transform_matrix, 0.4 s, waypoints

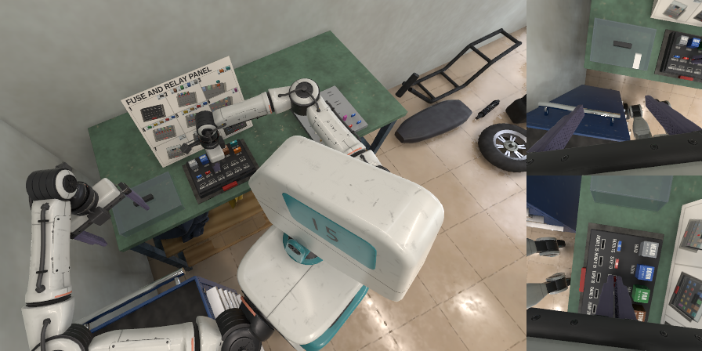R 527 -48 907, 3 9 -100, 95 -32 0, 4. L 468 283 1116, 0 0 -100, 0 -100 0, 128. Base. Camera 25 133 1822, 34 -27 -90, -71 -70 -5
right matrix: 0.316 0.948 0.028 0.527 0.943 -0.318 0.095 -0.048 0.099 -0.003 -0.995 0.907; gripper: 0.004
left matrix: 1.000 0.001 0.000 0.468 0.001 -1.000 -0.001 0.283 0.000 0.001 -1.000 1.116; gripper: 0.128
base: 0.000 0.000 0.000

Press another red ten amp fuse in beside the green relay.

right matrix: 0.317 0.948 0.029 0.529 0.943 -0.318 0.095 -0.048 0.099 -0.002 -0.995 0.894; gripper: 0.000
left matrix: 1.000 0.001 0.000 0.468 0.001 -1.000 0.000 0.283 0.000 0.000 -1.000 1.116
